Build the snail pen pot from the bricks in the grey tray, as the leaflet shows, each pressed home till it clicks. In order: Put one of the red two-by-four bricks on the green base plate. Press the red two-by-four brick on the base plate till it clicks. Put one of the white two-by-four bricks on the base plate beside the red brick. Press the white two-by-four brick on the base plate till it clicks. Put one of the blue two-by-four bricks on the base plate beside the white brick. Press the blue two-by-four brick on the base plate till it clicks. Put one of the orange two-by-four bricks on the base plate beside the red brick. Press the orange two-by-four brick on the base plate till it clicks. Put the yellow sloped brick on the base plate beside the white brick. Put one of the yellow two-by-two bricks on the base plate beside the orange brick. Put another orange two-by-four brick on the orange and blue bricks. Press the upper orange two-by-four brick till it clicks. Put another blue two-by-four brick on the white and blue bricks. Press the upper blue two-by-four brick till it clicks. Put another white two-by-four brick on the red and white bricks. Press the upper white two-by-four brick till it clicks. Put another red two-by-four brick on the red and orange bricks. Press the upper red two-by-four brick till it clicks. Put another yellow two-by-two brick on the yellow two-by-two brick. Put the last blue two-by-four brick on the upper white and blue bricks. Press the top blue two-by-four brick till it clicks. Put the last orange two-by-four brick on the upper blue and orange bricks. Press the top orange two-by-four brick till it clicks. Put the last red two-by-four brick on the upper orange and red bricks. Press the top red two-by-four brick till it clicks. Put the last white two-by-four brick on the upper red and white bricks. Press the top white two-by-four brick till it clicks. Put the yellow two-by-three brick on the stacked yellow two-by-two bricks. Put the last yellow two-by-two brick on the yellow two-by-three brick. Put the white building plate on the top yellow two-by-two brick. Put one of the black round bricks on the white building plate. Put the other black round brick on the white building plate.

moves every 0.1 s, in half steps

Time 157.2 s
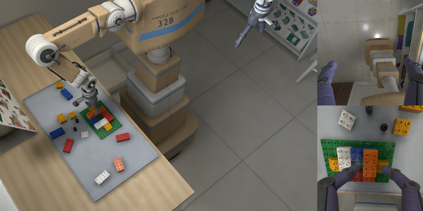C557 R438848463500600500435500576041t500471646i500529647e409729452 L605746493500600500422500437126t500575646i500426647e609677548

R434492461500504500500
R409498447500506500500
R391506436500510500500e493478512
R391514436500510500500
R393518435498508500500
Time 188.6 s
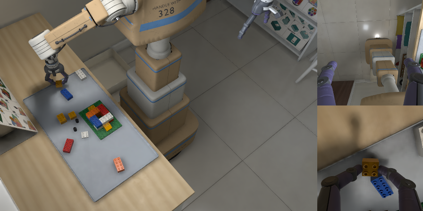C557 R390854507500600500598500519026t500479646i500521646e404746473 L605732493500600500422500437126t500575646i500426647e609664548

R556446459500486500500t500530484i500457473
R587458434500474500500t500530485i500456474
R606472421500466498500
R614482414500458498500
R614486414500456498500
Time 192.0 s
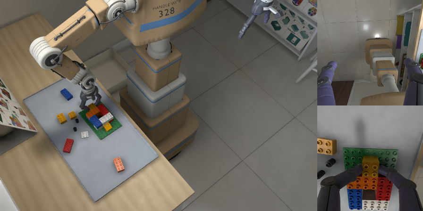C557 R436854472500600500576500565027t500478645i500522646e411736453 L605732493500600500422500437126t500575646i500426647e609664548

R500496502t500496500i500504500
R500492502
R500474502
R496458508t500498500i500502500
R467462526t500498501
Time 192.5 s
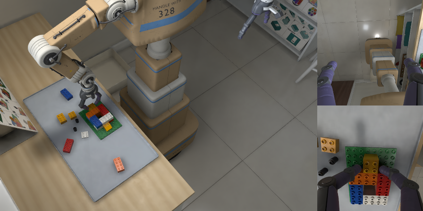C557 R436851472500600500576500565035t500475645i500526646e410732453 L605732493500600500422500437126t500575646i500426647e609664548

R434476547500498500500t500498501
R405496563500494500500t500498501i500501501
R390512571500492500500
R390520573500492500500
R396522571498492500500
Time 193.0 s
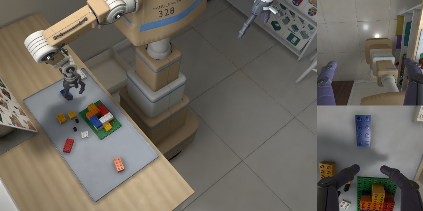C557 R415849485500600500573500568039t500472646i500528647e407732457 L604732493500600500422500437126t500575646i500426647e609664548

R423522554
R452520536e499536522
R477512517500500500500
hold
R498498504
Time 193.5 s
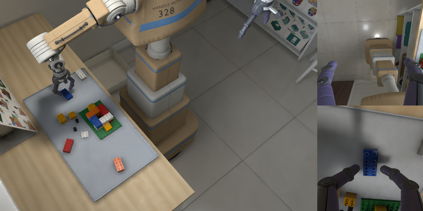C557 R401854495501600500571500570039t500472646i500528647e406740463 L605732493500600500422500437126t500575646i500426647e609664548

hold
R500500502
R500516502
R500530502
R502528502
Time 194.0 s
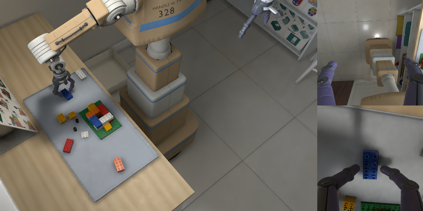C557 R400858495500600500571500570039t500472646i500528647e406742464 L605732493500600500422500437126t500575646i500426647e609664548

R502514502t500505500i500494500
hold
Rt500505500i500494500
Rt500505500i500494500
R500494502t500501499i500498499
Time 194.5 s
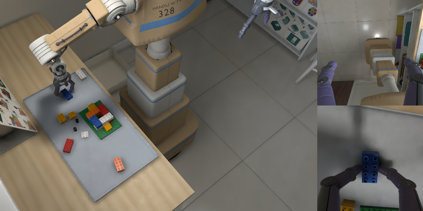C557 R401860495500600500571500570029t500477646i500523647e406744465 L605732493500600500422500437126t500575646i500426647e609664548

R500476502t500512496i500481493
R504456498500502500500t500524489i500465482
R523446481500516500500t500532484i500456473
R548448460500534500500i500458474
R573458436500560500500i500457475
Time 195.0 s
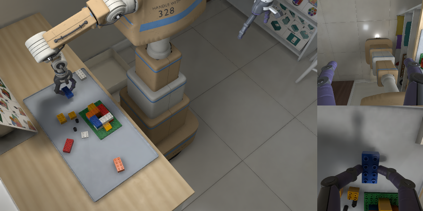C557 R405850490500600500579500561025t500479645i500520646e406734459 L605732493500600500422500437126t500575646i500426647e609664548

R588468422500584500500
R590474420500596500500i500457474
R588478422500602498500
R586482424500604498500
R586486424500602500500
